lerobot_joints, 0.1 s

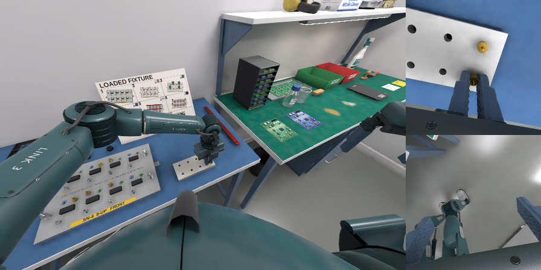R joints 101 103 -79 124 -79 110 -135, 266 -446 269, 0 0 -100, -39 -92 1, 110. L joints 83 -1 -108 76 -92 71 -82, 437 -66 28, 0 0 -100, 34 -94 0, 11. Torso joints 453. Base. Camera 110 -8 533, 70 -7 -72, -10 -99 0
{"right_j1.pos": 101.1, "right_j2.pos": 103.0, "right_j3.pos": -78.6, "right_j4.pos": 124.1, "right_j5.pos": -79.4, "right_j6.pos": 109.9, "right_j7.pos": -134.5, "right_grip.pos": 100, "left_j1.pos": 83.3, "left_j2.pos": -0.6, "left_j3.pos": -108.3, "left_j4.pos": 75.7, "left_j5.pos": -92.4, "left_j6.pos": 70.7, "left_j7.pos": -82.0, "left_grip.pos": 10, "t1.pos": 453.1, "forward.pos": 0.0, "left.pos": 0.0, "turn_left.pos": 0.0}

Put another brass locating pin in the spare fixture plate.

{"right_j1.pos": 101.1, "right_j2.pos": 103.0, "right_j3.pos": -78.6, "right_j4.pos": 124.1, "right_j5.pos": -79.4, "right_j6.pos": 110.0, "right_j7.pos": -134.5, "right_grip.pos": 100, "left_j1.pos": 83.4, "left_j2.pos": -0.5, "left_j3.pos": -108.2, "left_j4.pos": 75.9, "left_j5.pos": -92.3, "left_j6.pos": 70.9, "left_j7.pos": -82.1, "left_grip.pos": 0, "t1.pos": 453.1, "forward.pos": -0.2, "left.pos": 0.1, "turn_left.pos": 0.0}
